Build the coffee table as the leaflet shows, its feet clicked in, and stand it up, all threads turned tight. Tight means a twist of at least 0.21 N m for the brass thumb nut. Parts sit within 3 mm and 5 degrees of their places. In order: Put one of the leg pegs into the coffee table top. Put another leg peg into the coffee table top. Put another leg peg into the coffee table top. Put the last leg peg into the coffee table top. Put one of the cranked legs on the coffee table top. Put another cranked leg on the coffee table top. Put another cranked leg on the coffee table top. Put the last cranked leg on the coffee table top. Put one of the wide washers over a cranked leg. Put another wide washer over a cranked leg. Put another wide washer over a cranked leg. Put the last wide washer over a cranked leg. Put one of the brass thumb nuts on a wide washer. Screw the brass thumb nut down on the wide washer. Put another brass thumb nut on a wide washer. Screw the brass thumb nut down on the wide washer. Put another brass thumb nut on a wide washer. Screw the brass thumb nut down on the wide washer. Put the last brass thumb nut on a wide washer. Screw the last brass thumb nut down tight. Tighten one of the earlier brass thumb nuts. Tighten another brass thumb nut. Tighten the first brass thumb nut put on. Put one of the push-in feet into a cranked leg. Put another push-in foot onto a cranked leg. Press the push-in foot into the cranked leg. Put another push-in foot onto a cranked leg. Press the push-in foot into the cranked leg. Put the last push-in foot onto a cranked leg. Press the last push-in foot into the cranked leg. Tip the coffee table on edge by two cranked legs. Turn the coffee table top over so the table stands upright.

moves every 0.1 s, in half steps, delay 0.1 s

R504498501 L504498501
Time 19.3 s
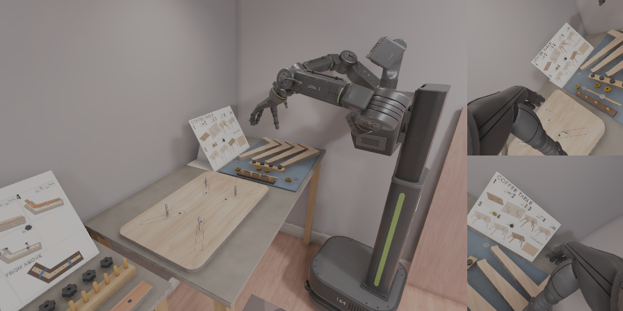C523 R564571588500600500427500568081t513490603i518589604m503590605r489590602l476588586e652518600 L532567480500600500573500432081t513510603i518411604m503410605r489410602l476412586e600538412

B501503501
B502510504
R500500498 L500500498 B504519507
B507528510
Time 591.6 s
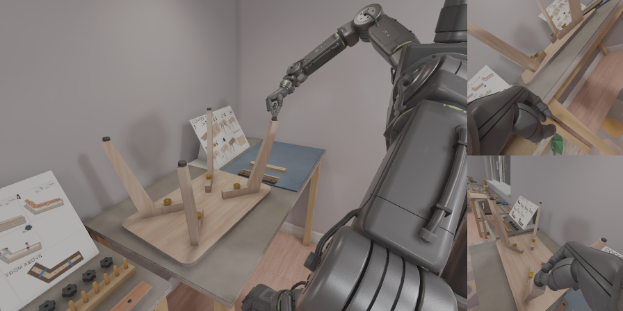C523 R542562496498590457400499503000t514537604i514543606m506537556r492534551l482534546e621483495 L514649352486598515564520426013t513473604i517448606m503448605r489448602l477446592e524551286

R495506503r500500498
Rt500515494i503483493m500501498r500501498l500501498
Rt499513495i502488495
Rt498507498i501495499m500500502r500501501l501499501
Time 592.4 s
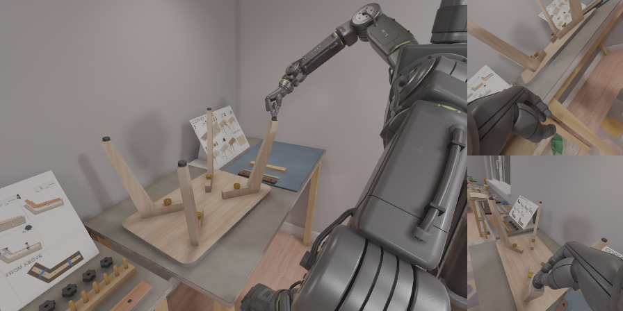C523 R541562496499590456400500503000t515535605i517542606m506537557r492535550l482534546e621482494 L513649352486598514564520426013t513473604i517448606m503448605r489448602l477446592e524551286

Rm500500498r500500498
Rt498506497i497496498m500500498l500500498
R500506500t498510495i499491496l500501499
R498482498t499517492i501484493
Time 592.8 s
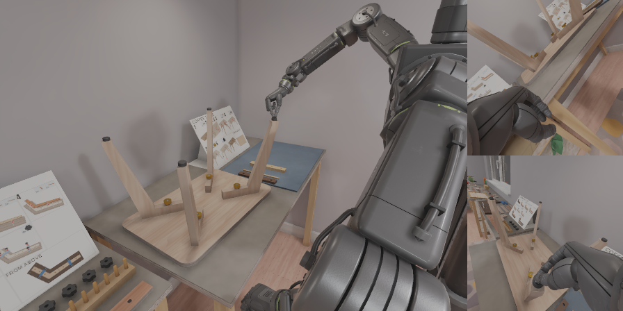C523 R542562496499590456400500503000t515535605i516543605m506537555r492535549l482534544e621482494 L513649352486598514564520426013t513473604i517448606m503448605r489448602l477446592e524551286

R495454497t500518491i503483491m500501499r499501499
R495448495t500511495i502489495m500500498r499501498l500501498
R499466496502498500500t501502499i502497499m500501498
Ri501498499m500500501r500500501l501500500
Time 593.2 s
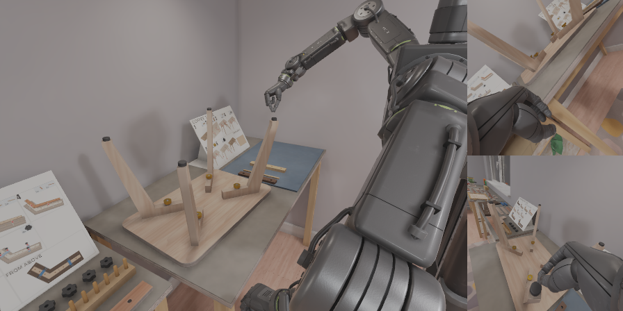C523 R540555496499590457400500503000t512536603i515543605m506537553r491536547l482535543e621478492 L513649352486598514564520426013t513473604i517448606m503448605r489448602l477446592e524551286

R502498498t500502499m500500502l501499502
Rm500499503r500499503l500499503
Rl500499502
Rm500500502
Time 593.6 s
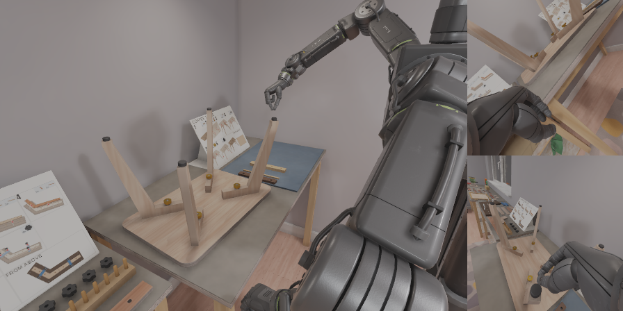C523 R540554496499590457400500502000t512535604i515544605m506537555r491535549l482534545e621477491 L513649352486598514564520426013t513473604i517448606m503448605r489448602l477446592e524551286

Ri501498499
Rt500499500i500500501m500500503r500500501
Rt500489502i499514503m499498514r500497507l501500501
Rt499469503i500531502m498515538r499502532l502496517
Rt500459500i503542497m498543544r498529549l500509538
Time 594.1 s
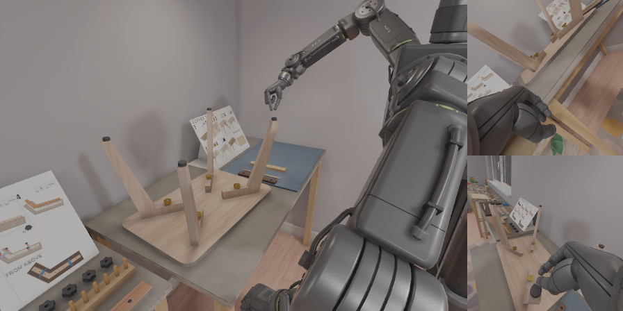C523 R540554495499590457400500502001t512529605i515552608m505535566r491532555l482533546e621477491 L513649352486598514564520426013t513473604i517448606m503448605r489448602l477446592e524551286

Rt501466498i503532496m499552532r499551542l495539542
Rt501479496r501548520l492555524
Ri501506498r498527503l495541504
Rm500506499r499511499l499519495
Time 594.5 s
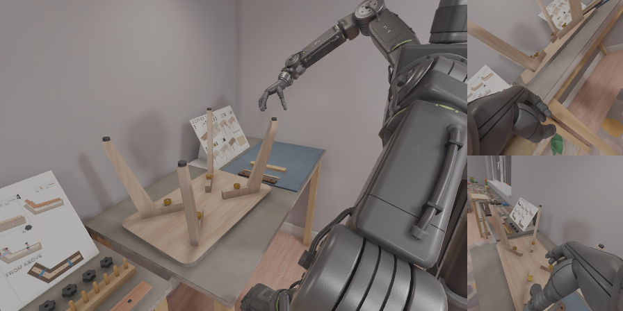C523 R540554495499590457400500502081t512491604i517589604m504585606r491580603l477574591e621477491 L513649352486598514564520426013t513473604i517448606m503448605r489448602l477446592e524551286

Rt500499500i500501500m500503499r499507499l500507497
Rr500506499l500504498e505504503
Rl500503499e512510509
R506502501498504502500t500504501i500494501m500497500r500497500l500499500e526518514 L500494500t500503500i500497500m500497500r500497500l500497500
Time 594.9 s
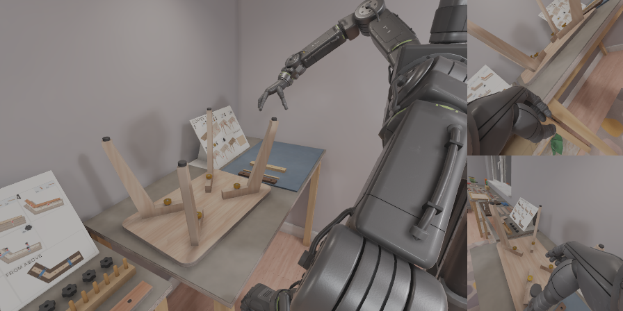C523 R540554495499590457400500502081t512488603i518590604m504589605r490589602l477585587e622478492 L513649352486598514564520426013t513473604i517448606m503448605r489448602l477446592e524551286

R530500515489516512500t500509501i500489501m500491500r500490500l500496502 L492452507497498495500t500509500i500492500m500491500r500492500l500492500
R553502528480532524500t500513501i500485501m500488500r500488500l500493503 L478408518494494489500t500514500i500487500m500486500r500487500l500488500
R568514535473540531500t500513501i500487500m500488500r500488500 L454390535489486477500t500516500i500485500m500484500r501489500l500486500
R570532536470544534500t500510500i500495500m500489500r500495500l500494503 L435394556485478466500r500489500
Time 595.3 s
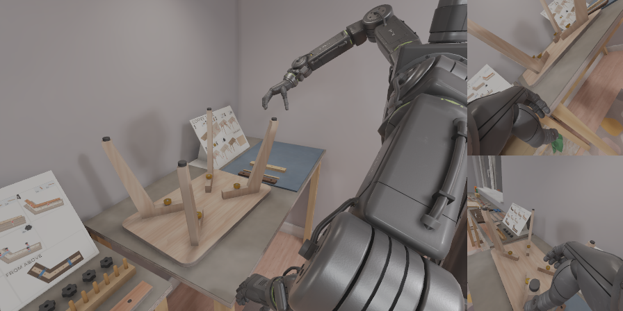C523 R545554498486587452401492514066t512499604i518576605m504579605r490579602l477581589e632483495 L510639354490599512567515427033t513483605i517438606m503437605r489438603l477436592e524546284

R562560536466542534500t500507500i500496500m500495500r500495500l500493502 L419406573485470456500t500506500
R552588536464542533500t500497500m500499500r500496500 L410412585486462450500l500497500
R540616531462542533500t501503500i500494500m500497500 L410420587496456452500e443478557
R532634523460542532500t500501500i500499500m500499500 L416428586509450457500e449484557
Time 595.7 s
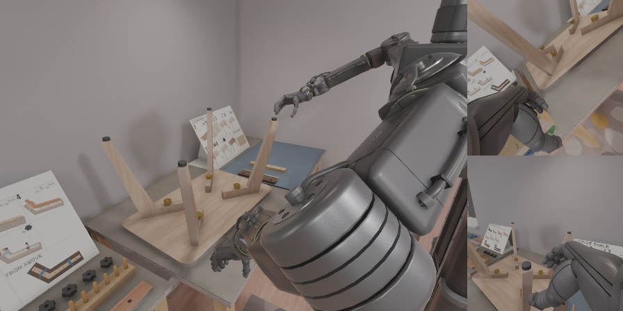C523 R555564505457570443411478541054t512505605i518571605m504573605r490572602l477573592e654503498 L496623366513599503580491441050t513492605i517430606m503429605r489429603l477428592e517537286

R520648512460544532500t501509500i500497500m500498500 L431444575525448469500e467492540
R506654501458542532500t500501500i500502500 L442462561539450480500e485502521
R489656485457542530500 L453482545550454488500
R477654475457542530500 L458500534557460494500
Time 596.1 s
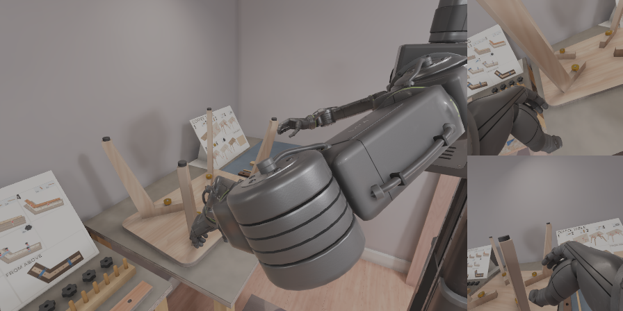C523 R557588508431545443430476567047t513510605i517569605m504570605r490571602l477573592e665541491 L485613380527593524592483465050t513492605i517430606m503429605r489429603l477427592e511536294

R463648461455542527500 L464512525562466497500
R457644454455542527500e436664372 L469522520566470500500
R448638446453542527500e419644364 L474528515567474502500
R445630441454542525500e405620363 L479532514569476503500
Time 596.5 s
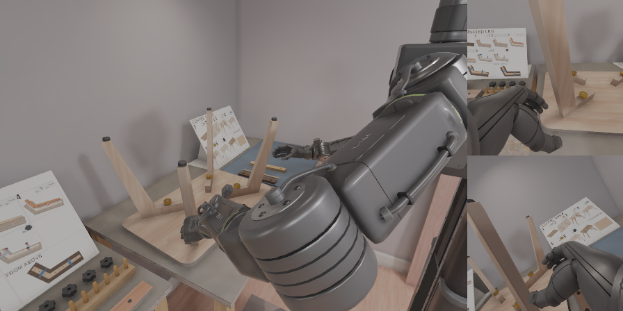C523 R550612502413517454452487586049t513508605i518570605m504570605r490571602l477573592e658573472 L477614386520577561597491479050t513492605i517430606m503429605r489429603l477427592e514542293

R457596452465532519500 L477536509569480501500
L475542501567480500500
R494522490 L473550492567480500500
L475554491567480500500
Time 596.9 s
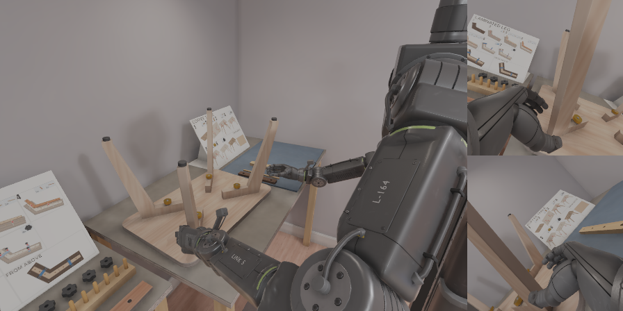C523 R542626495405500468468499595049t513508605i518570605m504570605r490571602l477573592e643590453 L471618390511541590599498489050t513492605i517430606m503429605r489429603l477427592e534572297

L477556493568480498500
L480554500568482498500
L487542503551488499500
L495526503529492500500
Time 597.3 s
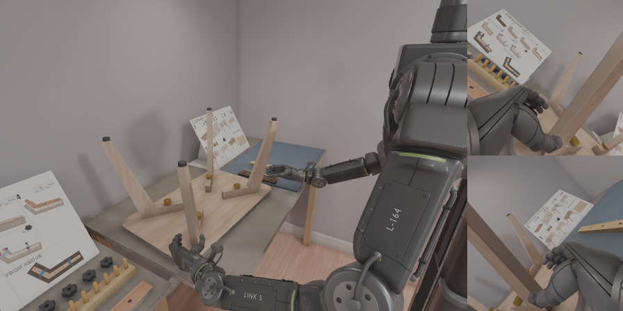C523 R542626495405500468468500595049t513508605i518570605m504570605r490571602l477573592e643590453 L467625390502504600600500498050t513492605i517430606m503429605r489429603l477427592e546589318

hold
hold
hold
hold
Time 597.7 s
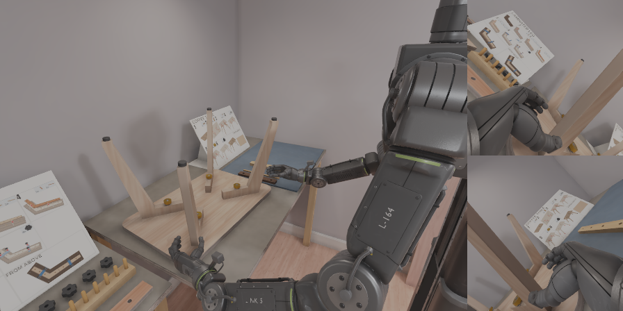C523 R543626495405500468468500595049t513508605i518570605m504570605r490571602l477573592e643590453 L467626390500500600600500500050t513492605i517430606m503429605r489429603l477427592e546590321

hold
L502502500
L504500501
R502502500 L506498499
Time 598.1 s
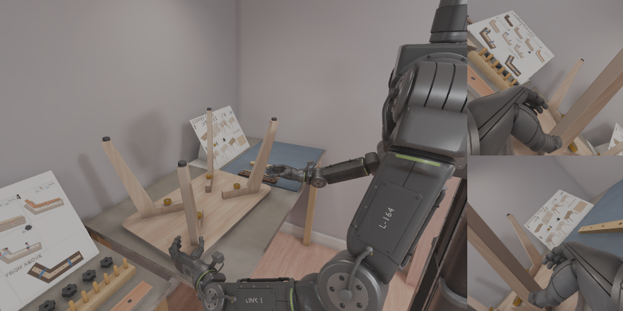C523 R542626496405500468468500595049t513508605i518570605m504570605r490571602l477573592e643590453 L467626390500500600600500500050t513492605i517430606m503429605r489429603l477427592e546590321

hold
hold
hold
R477502493 L499504522
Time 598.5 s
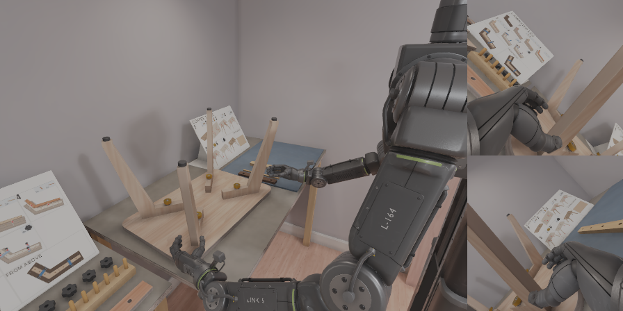C523 R543626496405500468468500595049t513508605i518570605m504570605r490571602l477573592e643590453 L467626391500500600600500500050t513492605i517430606m503429605r489429603l477427592e547590320

R454502484 L498504547
R437502478 L498504567
R433502477 L499504573
R433502477 L501502572
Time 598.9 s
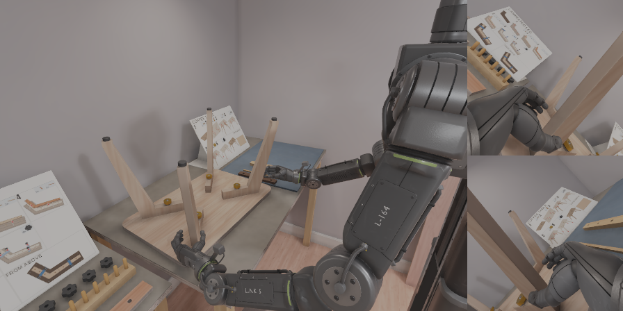C523 R535626493405500468468500595049t513508605i518570605m504570605r490571602l477573592e638591453 L467626398500500600600500500050t513492605i517430606m503429605r489429603l477427592e546590324

R438500476 L502502568
R457500482 L502502547
R477500491
hold
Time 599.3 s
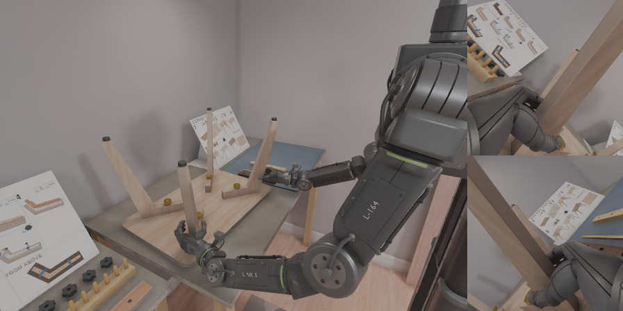C523 R525626490405500468468500595049t513508605i518570605m504570605r490571602l477573592e630592451 L467626409500500600600500500050t513492605i517430606m503429605r489429603l477427592e544591333

hold
hold
hold
Rt500505500i500494500m500494500r500494500l500494500 Lt500494500i500505500m500506500r500505500l500504500
Rt500511500i500489500m500489500r500489500l500488500 Lt500489500i500511500m500511500r500511500l500510500
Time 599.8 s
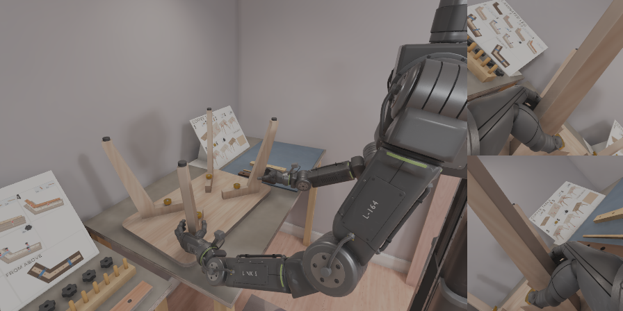C523 R525626490405500468468500595049t513508605i518570605m504570605r490571602l477572592e629592451 L467626409500500600600500500050t513492605i517430606m503429605r489429603l477427592e544591333

Rt500511500i500488500m500488500r500488500l500488500 Lt500488500i500512500m500512500r500512500l500510499
Rt500511500i500488500m500488500r500488500l500488500 Lt500489500i500512500m500512500r500513499l499509499
Rt500511500i500488500m500488500r500488500l500489500 Lt500489500i500512500m500512500r500512499l499510500
Rt500511500i500495500m500495500r500495500l500495500 Lt500490500i500506500m500505500r500506500l500511500
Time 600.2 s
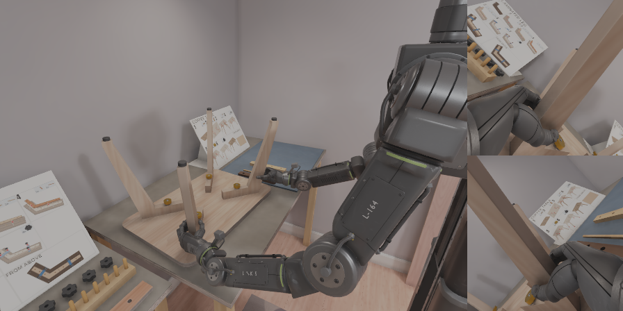C523 R525626490405500468468500595023t513521605i518556606m504556606r490556602l476557592e629592451 L467626409500500600600500500023t513479605i517444606m503443605r489444602l477440592e544591333

Rt501508497i500496498m500498498l500497500 Lt501493498i500505498m501502499r501502499l500507500
Rt503526489i499488495m500495497r500495498 Lt503474489i499513494m501505496r501505498
Rt505540477i499479490m500489494r500493498l501497499 Lt505460478i499522490m501511495r501507497l501503499
Rt506542475i499476489m500487494r500493497l501496499 Lt506458474i499524489m500512494
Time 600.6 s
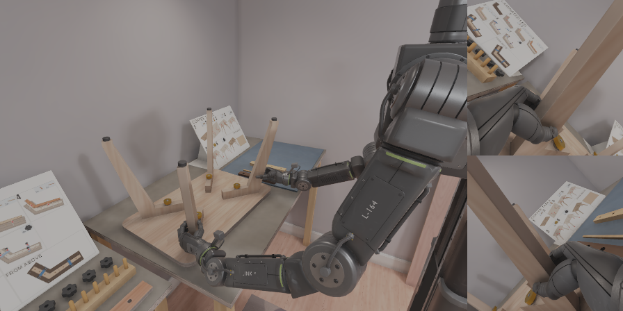C523 R525626490405500468468499595019t513523604i517554605m504555605r490554603l476554592e629592451 L467626409500500600600500500019t513477605i517446605m504445605r489445602l476446592e544591333

R502502498t506542475i500475489m501486494r501492497 Lt506457474i500526489m500514495
Li500526488
Rt506542474r501493498 Li499526488
Rm500486494 Lm501514494
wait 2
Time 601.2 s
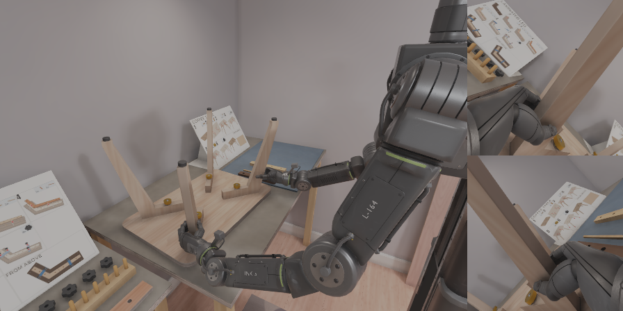C523 R525626490405500468468499595018t513524604i516554605m504554605r490554602l476554592e629592451 L467626409500500600600500500017t513476604i518446605m503446605r489445602l477446592e544591333

R500492502497500497500 L500492502499500496500
R497482503493500492500 L497482503495500493500
R495472505491500492500 L495472505494500490500
R493464505491500492500 L493462505494500490500
R493460503492500490500 L495458503494500490500
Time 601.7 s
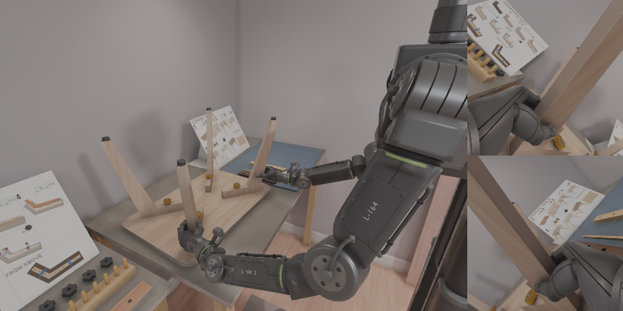C523 R524625490405503468468502595018t511523604i516553605m504554605r490554602l475554592e632592451 L466625410500503600600497500017t512477604i517447605m503446605r489445602l476446592e544591330

R496458501492500490500 L498456502494500489500
R498452500490500488500 L503448497492500488500
R503446497488498487500 L508444491491498486500
R510442492487498485500 L515438487489498485500
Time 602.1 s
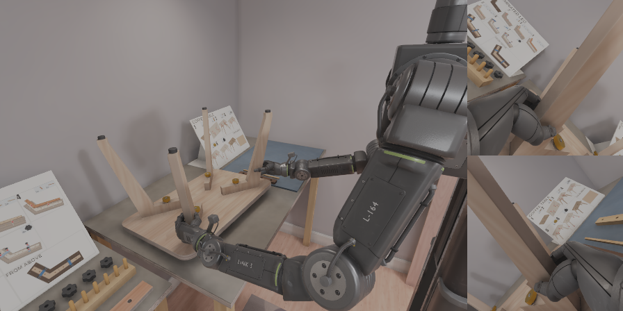C523 R522618491406507468468509594018t511523604i515553605m504554605r490554602l475554592e636591454 L465618411501507600600490500017t511476604i517447605m503446605r489445602l476445592e542588323

R515438487487498483500 L521434480489498483500
R520434482486498481500 L530430474488498481500
R527432477484496478500 L538428467486496479500
R535428471483494476500e544454561 L547424461485496476500t509458475i499525489m501513494
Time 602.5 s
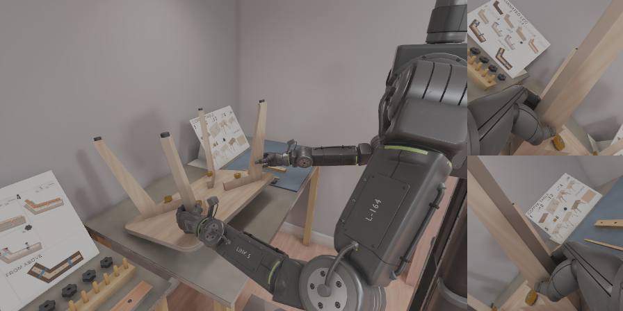C523 R524609490407514466469519593018t511524604i515553605m504554605r490554602l475554592e642587460 L467609408500514599598481503017t511476604i517446605m503446605r489445602l476445592e537581310

R544426467483494476500e545446565 L557422455483496474500
R553422462481494473500e545438567 L568418449484496472500
R560422460482494471500e543432569 L575418447482496471500
R565422457480494469500e539426568 L579418445482496470500t507459475r501506498l501503500
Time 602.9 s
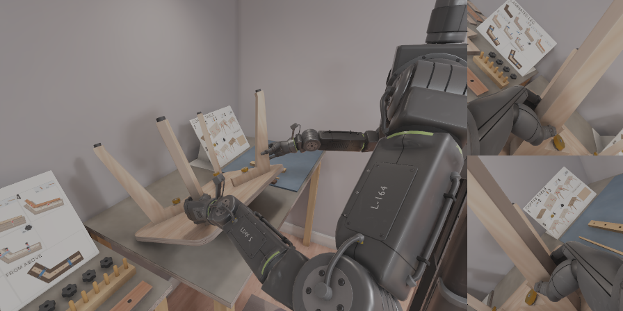C523 R529597485411524461470533589018t511524604i516553605m504554605r490554603l475554592e651579469 L475597402500524597594466509018t512476604i518446606m503446605r489445602l476445592e530567294

R567424457478494469500t509542475r500492497e530420568 L579420445480498467500
R564428461479496467500e521418566 L574424451480498467500t507460476
R559432466479496467500e509420561 L567428457479500467500
R547436473479498467500e494428558 L552434466479500465500
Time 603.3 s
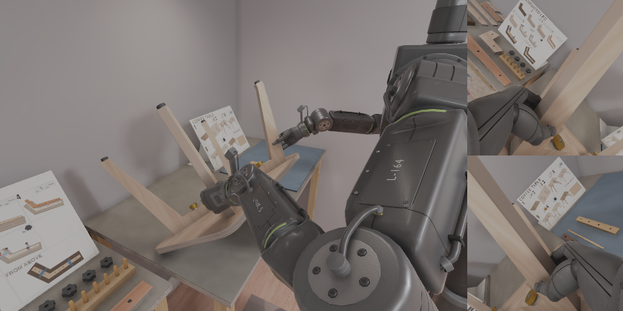C523 R540585478418535455475549584018t511524604i516554605m504554605r489554602l476554592e658567479 L488585393503535594585451516018t512476604i519446606m503445606r490445602l476444592e526549284

R535440481477498466500e476440552 L536438477481500465500l501505499
R516446493477500464500e455456550 L515444489481500465500
R497454503479500465500e434464549 L496450501481502465500
R473462519479500467500e414470549 L472458514482502468500
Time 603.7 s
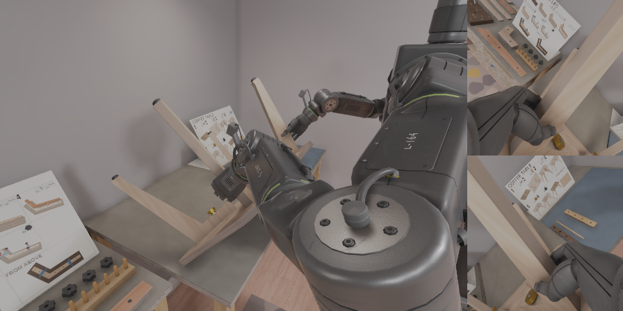C523 R546575473427545449486563576018t511524604i516554605m504554605r489555602l476554592e656557488 L495575389510546588573437524018t512476604i519446606m503445606r490444602l476444592e522538282

R454468533480500469500e400472544 L453466527482502468500
R438474542480500469500e389470540 L439472538484502470500e440532587
R431480546482500471500e388456537 L431476543484500470500e435512592
R431486546484500472500e392442534 L431482543486500472500e435492590
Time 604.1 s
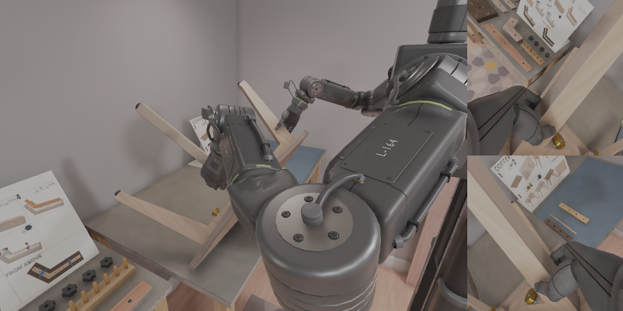C523 R539571477437553443499573568018t511524604i516554605m504554605r489555602l476555592e641553495 L488571393520553583560427532018t512475604i519446606m503445606r490444603l476444592e515543292

R433492545485502474500e400434529 L434488541485500474500e440480589
R438496542485502476500e406436521 L439494538487500477500e449474583
R443500539486502479500e412442512 L443498535488500479500e455468578
R449504536488502481500e419448505 L450500532490498481500t507459476e462464572
